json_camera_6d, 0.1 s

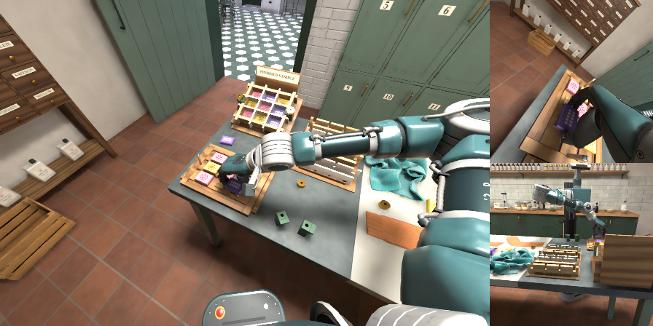R -32 69 570, -1 62 79, -89 -37 28, 49, tips 15 15 124, 23 79 125, 7 79 125, -10 40 62, -19 36 58. Base. Camera 556, 0 -63 -78
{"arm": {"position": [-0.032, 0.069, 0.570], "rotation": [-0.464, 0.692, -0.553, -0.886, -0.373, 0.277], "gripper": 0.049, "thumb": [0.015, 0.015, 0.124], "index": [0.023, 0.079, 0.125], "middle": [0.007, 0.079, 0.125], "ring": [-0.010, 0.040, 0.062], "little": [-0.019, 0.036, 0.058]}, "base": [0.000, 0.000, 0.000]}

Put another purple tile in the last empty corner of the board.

{"arm": {"position": [-0.034, 0.077, 0.580], "rotation": [-0.457, 0.694, -0.557, -0.889, -0.372, 0.267], "gripper": 0.035, "thumb": [0.017, 0.033, 0.121], "index": [0.022, 0.069, 0.124], "middle": [0.006, 0.071, 0.123], "ring": [-0.010, 0.040, 0.062], "little": [-0.019, 0.036, 0.059]}, "base": [0.000, 0.000, 0.000]}
